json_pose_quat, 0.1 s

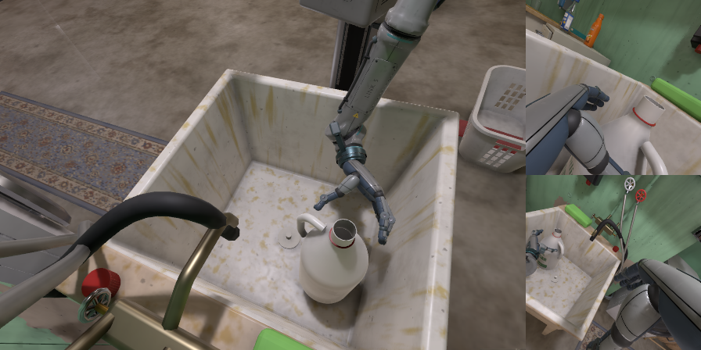R 433 0 666, 0 0 -100, 92 39 0, 93, tips 15 -10 122, 21 103 119, 4 105 123, -13 105 119, -28 101 98. L 609 433 280, 94 18 -30, 15 -98 -12, 93, tips 15 20 117, 21 -113 113, 4 -116 117, -12 -116 113, -29 -111 91. Camera 844 496 780, -33 -45 -83, -71 70 -10
{"right": {"position": [0.433, 0.000, 0.666], "rotation": [0.000, -0.551, -0.834, 0.000], "gripper": 0.093, "thumb": [0.015, -0.010, 0.122], "index": [0.021, 0.103, 0.119], "middle": [0.004, 0.105, 0.123], "ring": [-0.013, 0.105, 0.119], "little": [-0.028, 0.101, 0.098]}, "left": {"position": [0.609, 0.433, 0.280], "rotation": [0.094, -0.806, -0.024, -0.584], "gripper": 0.093, "thumb": [0.015, 0.020, 0.117], "index": [0.021, -0.113, 0.113], "middle": [0.004, -0.116, 0.117], "ring": [-0.012, -0.116, 0.113], "little": [-0.029, -0.111, 0.091]}}

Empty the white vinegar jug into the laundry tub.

{"right": {"position": [0.432, 0.000, 0.666]}, "left": {"position": [0.606, 0.439, 0.270], "rotation": [0.092, -0.802, -0.040, -0.589], "index": [0.021, -0.114, 0.113], "ring": [-0.013, -0.116, 0.114], "little": [-0.028, -0.111, 0.091]}}
